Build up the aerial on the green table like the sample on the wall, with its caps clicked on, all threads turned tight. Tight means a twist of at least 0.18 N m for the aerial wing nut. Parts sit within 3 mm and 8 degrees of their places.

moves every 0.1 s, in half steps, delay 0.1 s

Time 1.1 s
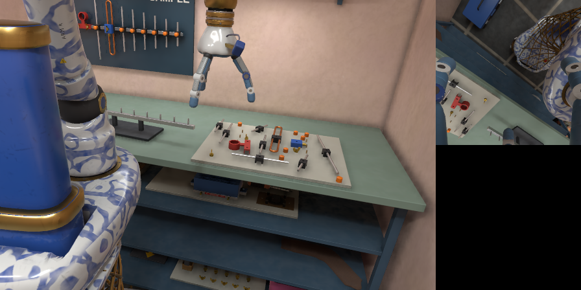C524 R501547428501600500400501507142t500418647i571541647m429541647e429481389

hold
R501498503
R500494511501500498500
R500488526503498493500e491494512
R499482545506498490500e483488521
R496476563509496488500e482486529
R494474579510494487500e479484537
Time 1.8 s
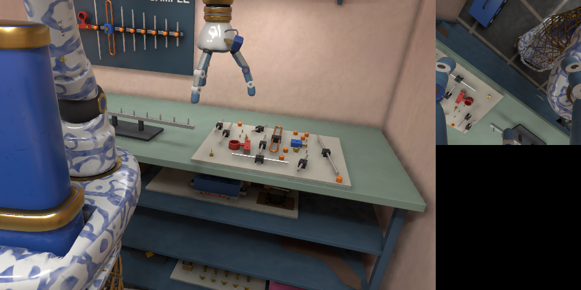C524 R501545433505600503400505506142t500418647i571541647m429541647e427480392

R491474598510494485500e478482545
R486476615513492484500e477480551
R481484630517492485500e479482558
R472496642517490490500e483484564
R463510651517490494500e492486570
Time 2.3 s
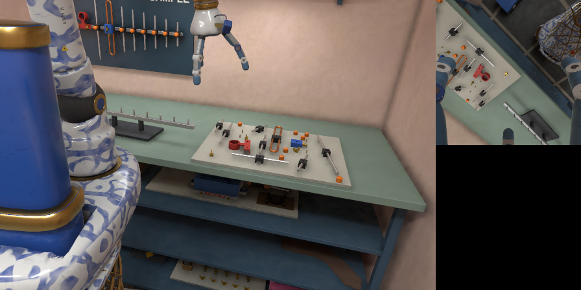C524 R498538462519597514402519501142t500418647i571541647m429541647e421475405

R456526659520490497500e497488572
R448540658523490503500e505492573
R439552652524492510500e515496571
R433560646525494514500e523500567
R428562637525498519500
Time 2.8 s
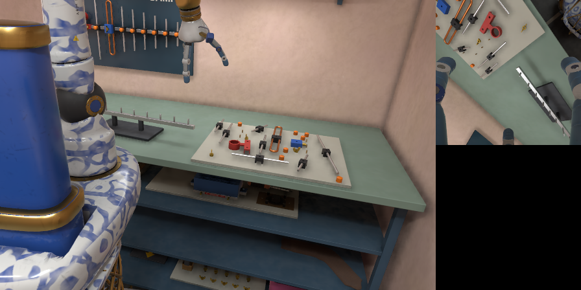C524 R485546505517594531402519495142t500418647i571541647m429541647e422472426

R423560622526502526500
R422552609526504527500e540508546
R423542596525506529500e546510536
R428532583524508531500e549510528
R433520570522510530500e546510520
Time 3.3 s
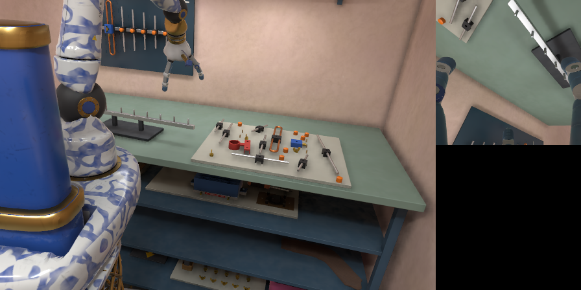C524 R466560536500588548400501498142t500418647i571541647m429541647e433474441

R442508559520512530500e542512513
R451498547517512526500e540512507
R460494540515510523500e535510503
R468490531514510519500e532508502
R478490522511508515500
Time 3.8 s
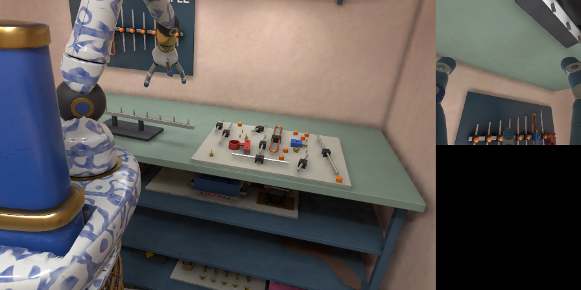C524 R449563554483575564404472507142t500418647i571541647m429541647e444477445

R487492512506504511500
R493496508
hold
hold
hold
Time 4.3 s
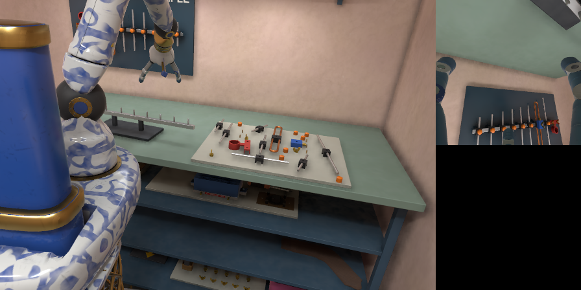C524 R445562558479570569407464508142t500418647i571541647m429541647e447478445

R514498493498500499500t500505500i496498500m504498500
R535496484493500497500t500511500i491495500m509495500
R566492470487498495500t500511500i490494500m510494500
R592490459481498493500t500510500i491495500m509495500
R616488447476496490500t500507500i491495500m509495500
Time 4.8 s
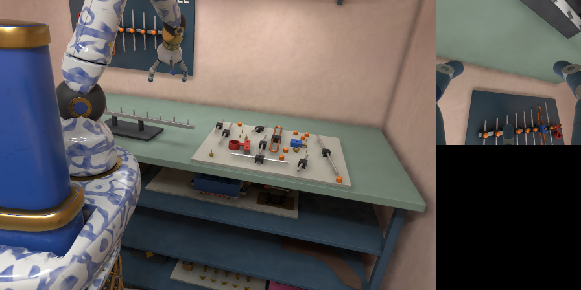C524 R456561553481575563406467510126t500429647i561535647m439535647e446477444

R629488441474496490500t500505500i491495500m509495500
R628488443474496490500t500505500i491495500m509495500
R618490448474496490500t500506500i491494500m509494500
R598498455478498491500t500507500i491494500m509494500
R581510463481498493500t500508500i490494500m509494500
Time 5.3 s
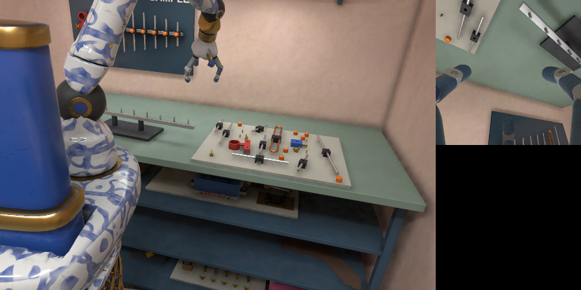C524 R488558537487589544403479513099t500439647i548528647m452528647e453479444

R578540466480496492500t500508500i496498500m504498500
R583572464474496490500t500508500i496498500m504498500
R583598464472496489500t500508500
R581612463472496489500t500499500i495497499m505497499
R579614465472496489500t500512498i480489495m520489495
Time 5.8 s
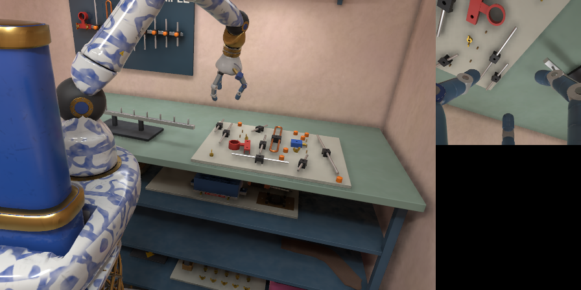C524 R511575526492597523402489513079t500451647i541523647m459523647e466488451

R573608469474496490500t500501500i498499500m502499500
R558592474478496491500t500515498i489494498m511494498
R545574479482496491500t500498500i510506502m490506502
R529548486488498493500
R518530492493500495500
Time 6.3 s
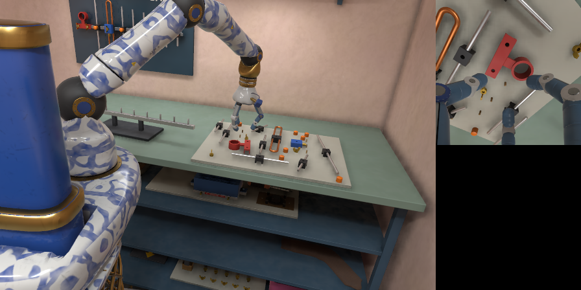C524 R527600519499600502401498511062t500459646i533519646m467519646e478504462

R508514497
hold
hold
hold
R504510495t500502500i498498500m502498500
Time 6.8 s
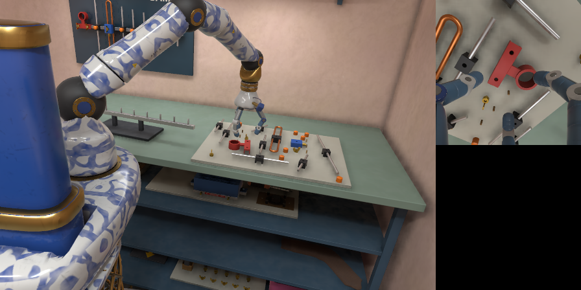C524 R529603518500600501401500511075t500455646i539523647m460523647e479506463

R506522490t500505500i496497500m504497500
R507528488
R505530487t500505500i495498500m505498500
R504532489500498500500t500504500i495498500m505498500
R504536489t500504500i495498500m505498500
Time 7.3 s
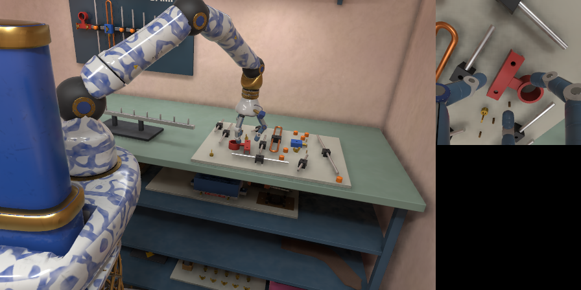C524 R531609515500600501401500511065t500460646i535520647m465520647e481508463

R502532494t500504500i496497500m505497500
R501526498t500504500i496497500m505497500
R500516500t500504500i496497500m505497500
Rt500504500i495497500m505497500
Rt500504500i495497500m505497500
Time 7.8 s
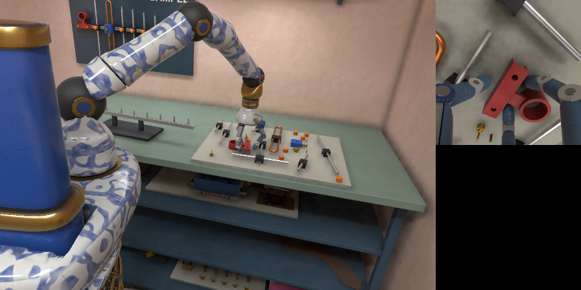C524 R531616514500600500401500510050t500466646i529516647m472516647e483512464

Rt500504500i495497500m505497500
Rt500504500i495497500m505497500
Rt500504501i495497500m505497500
Rt500504501i495497500m505497500
Rt500505500i495497500m505497500
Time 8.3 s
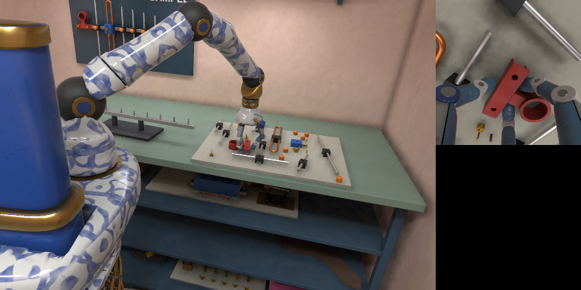C524 R531616514500600500401500510035t500472647i521512647m479512647e483512464

Rt500506500i495497500m505497500
Rt500501500i495497500m505497500
Ri500500499m505497499
Rm506496499
Rt500501499i501500499m506496499
Rt500506498i495497498m504497498
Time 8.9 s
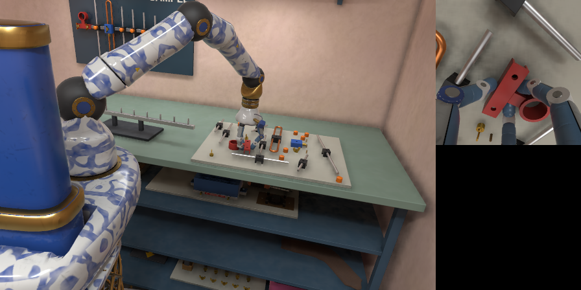C524 R531616514500600500401500510027t500474648i518511646m486509647e483511464

Rt500511496i488493495m509493494
Rt500516494i483490492m514490490
Rt500516494i484490492m515489490
Ri487490492m514490491
Ri489490493m513490492
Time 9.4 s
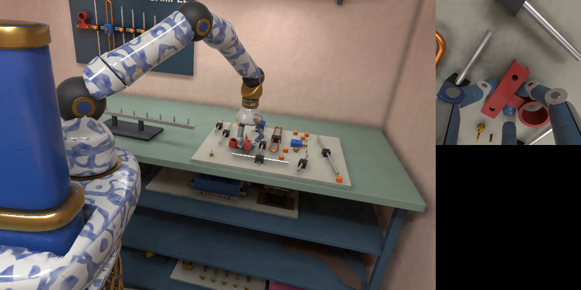C524 R531616514500600500401500510020t500476647i513509645m489508646e483512464

R500496500m512490492
R500482500
R498464499
R491432501500504500500
R477406504500508500500i490489493m511489492
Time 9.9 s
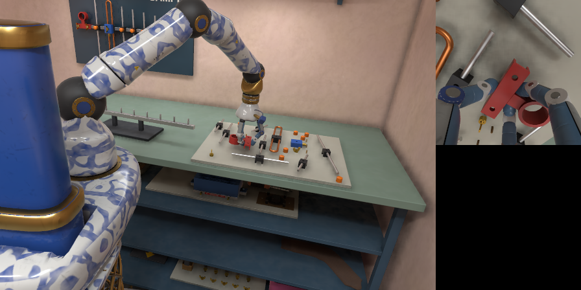C524 R531610514500600500401500511020t500476647i513509645m489508645e482509463

R441402507499514502500
R404414509497522501500
R377438511497530501500
R361462514497534501500m510488493
R355482513497536501500
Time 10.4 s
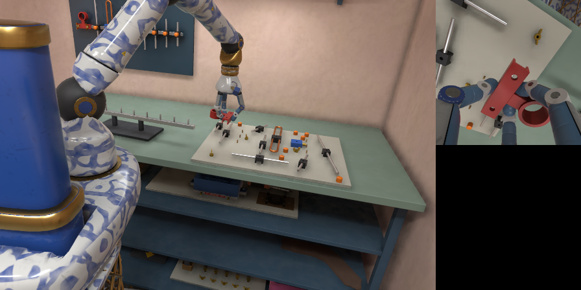C524 R508589516501600501405500531020t500476647i513509645m489508645e466492459

R355494513499538502500
R355498513499538502500
R353500512497536501500t500515493i491488493
R353500512497536501500
R355500513499538504500
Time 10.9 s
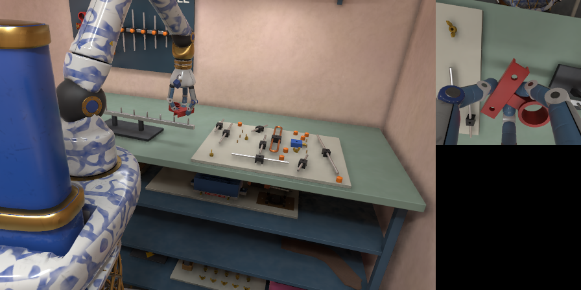C524 R468588520501600500421501561020t500475647i513508645m489508645e445481457

R355500513499538502500i491489494m509488494
R355500513499536502500
R352500514499536502500
R355498513499536502500
R355500513499536502500e466506521
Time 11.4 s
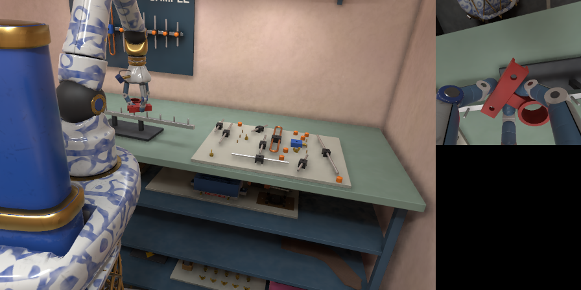C524 R428588524501600500447500585020t500475647i513508645m489507646e430478458

R357500514499536502500t500516493m508488493e466510527
R356500516500536500500e459514533
R354500515500536500500
R353502512499536502500i492489494m507488493
R355502513499536502500
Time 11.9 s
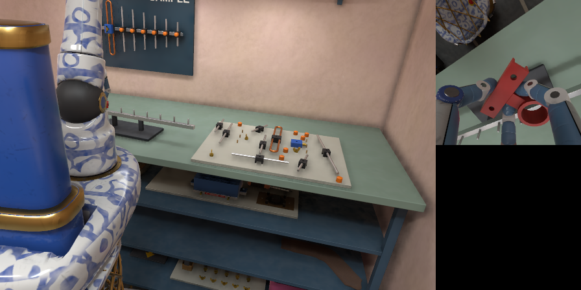C524 R389588528501600500479500598020t500475647i513508645m489507646e419481466

R361500514500534500500
R373500512502532501500
R399500509502526501500
R424500508501518503500
R443500508501514503500t500517493i493489494m507488494
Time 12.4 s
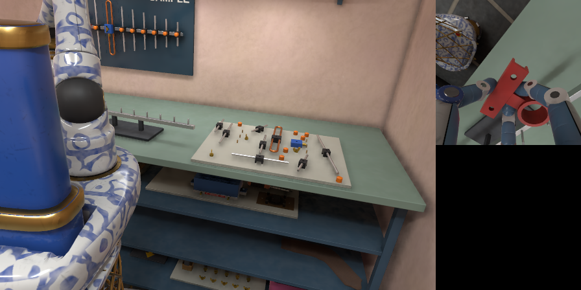C524 R356587531501600499507500600020t500475647i513508645m489507645e403489475

R459500505502510501500
R478500502502506501500
hold
Ri494488495
hold
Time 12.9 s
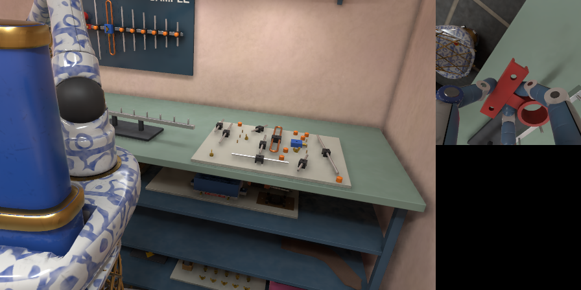C524 R348588532500600500514500599020t500475647i513508645m489507645e397492477

hold
B505503495
B514508487
B524513479
B531516473
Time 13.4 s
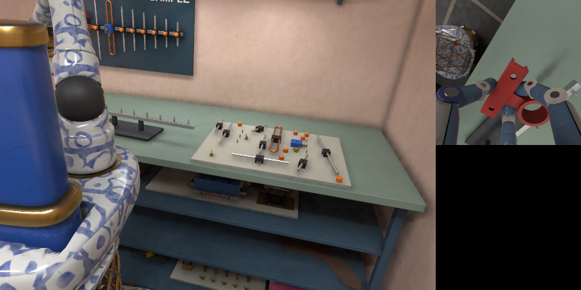C524 R349587538500600501516499599020t500474647i514507645m489507645e397492480

B536519468
B537520467
B536519468
B532516472
B524513479
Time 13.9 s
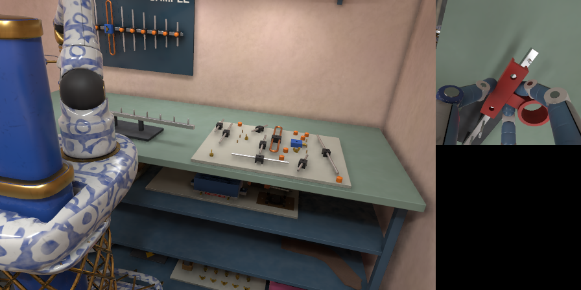C524 R356588566500600500528500596020t500474647i514507645m489507645e397492502

B515508487
hold
hold
hold
hold
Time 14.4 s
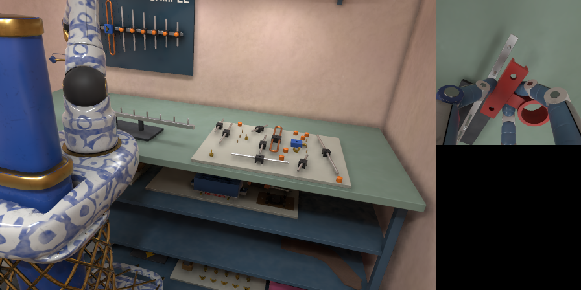C524 R359587573500600500531500595020t500474647i514507645m489507645e398492510

hold
hold
R493510497497500501500
R485524494496498500500
R478540489491498501500
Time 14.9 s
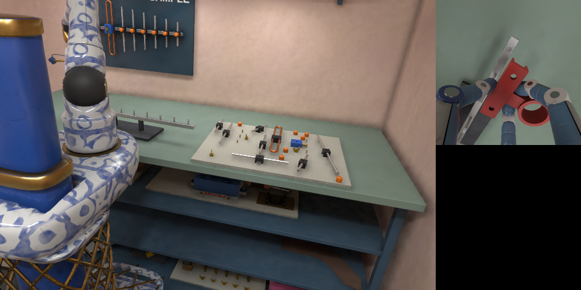C524 R358589573500600499531501595020t500474647i514507645m489507645e398493511

R475548488491498501500
R483542493
R494528498
R501514498499500502500
hold
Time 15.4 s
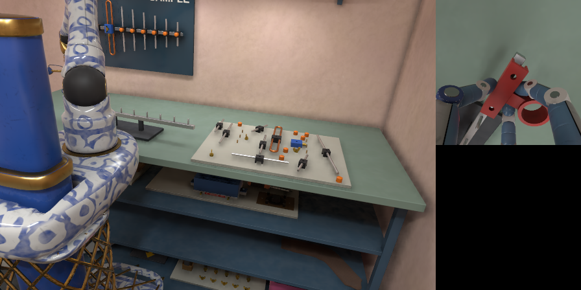C524 R354599571500600494529505595020t500474647i514507645m489507645e394498516

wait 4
R500498500
hold
hold
hold
R502502501
R502506501
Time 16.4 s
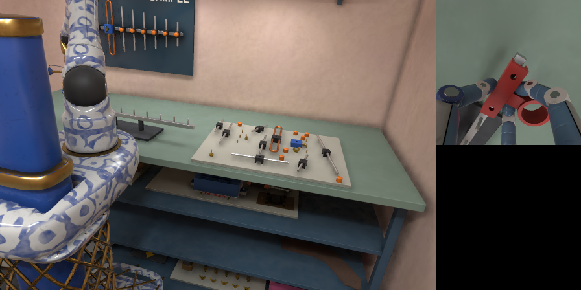C524 R354600571499600494529506595020t500474647i514507645m489507645e395498516

R500510500
R500510500
R500510500
R500510500
R500512500t499518492m506489495
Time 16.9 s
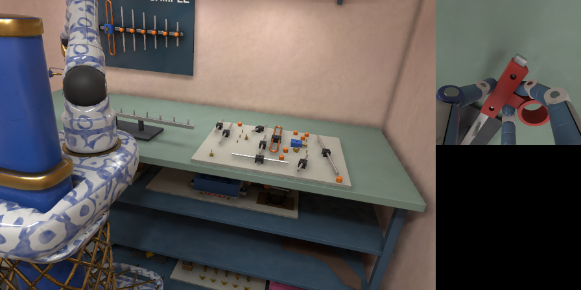C524 R354602571499600494529506595020t500474647i514507645m489507645e394499517

R500510500
R500510500
hold
hold
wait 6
R502498501t500510496i496494497m504494497
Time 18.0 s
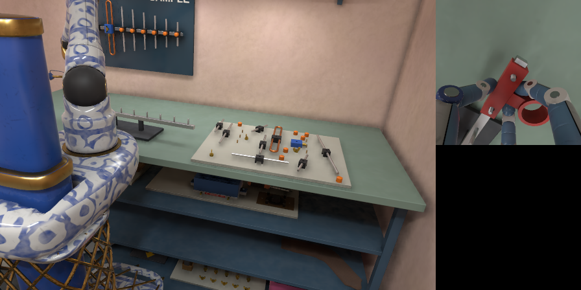C524 R354605571499600494529506595020t500475647i514507645m489507646e394501518

Rt500501500i500499500m500499500
Rt500499500i501500500m499500500
Rt500499500i501501500m498501500
Rt500499500i502501500m498501500
Rt500498500i502501500m497501500
Rt500494499i509505500m490506500
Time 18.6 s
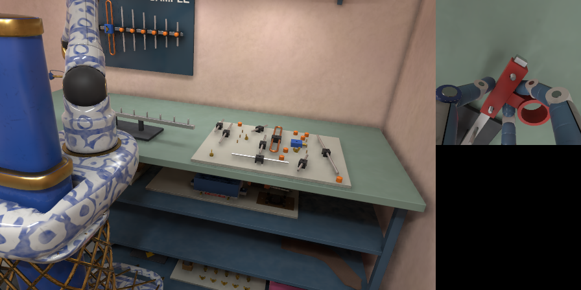C524 R354605571499600494529506595026t500472647i516509646m487508646e394500518

R500490500t500500499i505503500m494503500
R500474500t500503499i502502500
R503454499t500506500m499500501
R509430499500502500500t500505500i499500501
R529426492501508498500t500504501i500500501
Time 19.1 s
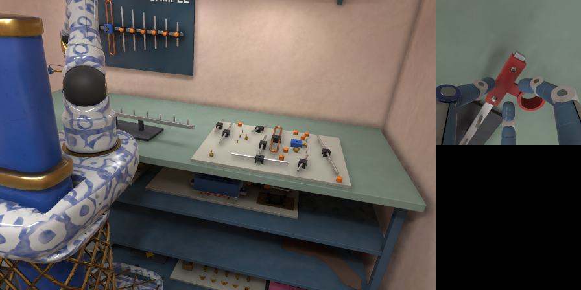C524 R355597571499600494530506595033t500473646i520512646m480512646e395498516

R566446481499518497500t500502500
R601470473499530497500t500501500
R627488469501536498500
R641496464501540498500
R647500462499542497500
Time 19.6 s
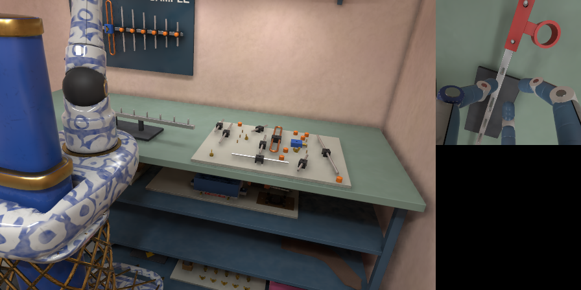C524 R379587565499600496552504586032t500476647i521512647m480512647e405486503

R647500462500542496500
R647500462500542496500
R646500459500542496500
R644500456499542497500
R642500451499542497500
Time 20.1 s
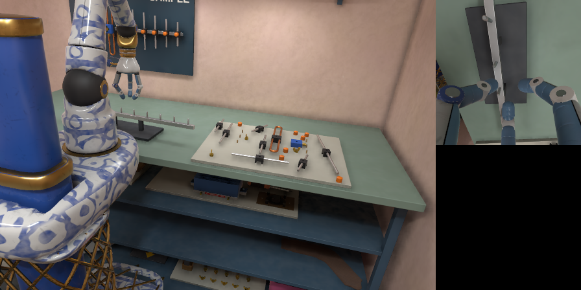C524 R419587554499600497581503559032t500476647i521512647m480512647e416479490

R638500445500542496500
R637500438500544496500
R633500430500544496500
R628500422501544498500
R619500412501544498500
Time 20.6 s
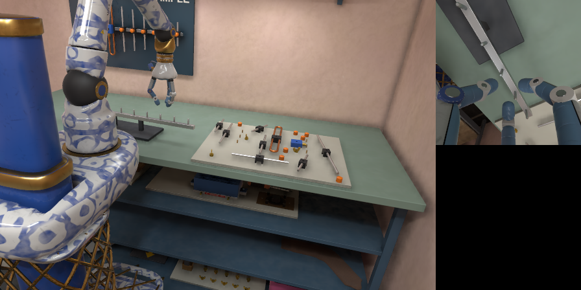C524 R456587537499600498598501522032t500476647i521512647m480512647e424476483

R613500401500544496500m499500500
R601500392500542496500
R589500391499538497500
R578500402499534497500
R569514418499532497500
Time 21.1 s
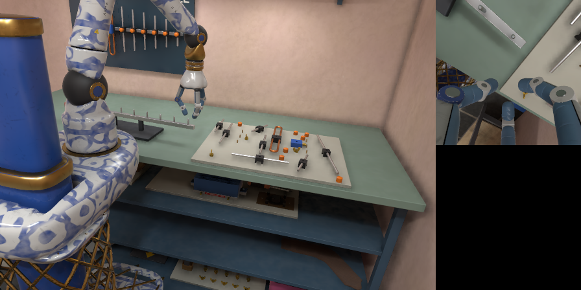C524 R484587509499600500599501483032t500476647i521512647m479512647e429475475

R563542433499534497500
R556564447498532499500
R545570464500528500500
R532562478501522498500
R520544488499514497500
